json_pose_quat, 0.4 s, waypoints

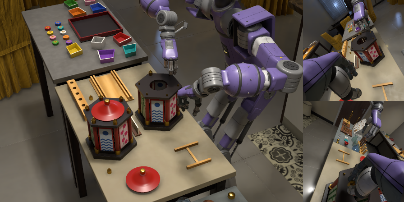R 344 61 194, 0 -1 -100, 33 94 0, 10, tips 15 33 124, 24 57 126, 6 58 125, -10 42 56. L 416 366 223, 0 0 -100, -36 93 0, 32, tips 15 -23 125, 24 -70 126, 7 -70 126, -10 -40 66. Base. Camera 1036 1502 1270, -30 -73 -61, -92 39 -2
{"right": {"position": [0.344, 0.061, 0.194], "rotation": [0.001, 0.169, 0.986, -0.003], "gripper": 0.010, "thumb": [0.015, 0.033, 0.124], "index": [0.024, 0.057, 0.126], "middle": [0.006, 0.058, 0.125], "ring": [-0.010, 0.042, 0.056]}, "left": {"position": [0.416, 0.366, 0.223], "rotation": [0.000, -0.181, 0.984, 0.001], "gripper": 0.032, "thumb": [0.015, -0.023, 0.125], "index": [0.024, -0.070, 0.126], "middle": [0.007, -0.070, 0.126], "ring": [-0.010, -0.040, 0.066]}, "base": [0.000, 0.000, 0.000]}

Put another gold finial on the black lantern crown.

{"right": {"position": [0.337, 0.107, 0.172], "rotation": [0.001, 0.170, 0.986, 0.001], "gripper": 0.000, "thumb": [0.016, 0.041, 0.122], "index": [0.023, 0.053, 0.124], "middle": [0.006, 0.053, 0.124], "ring": [-0.010, 0.041, 0.057]}, "left": {"position": [0.416, 0.366, 0.222], "rotation": [0.000, -0.181, 0.984, 0.000], "index": [0.024, -0.070, 0.125], "ring": [-0.010, -0.040, 0.065]}}
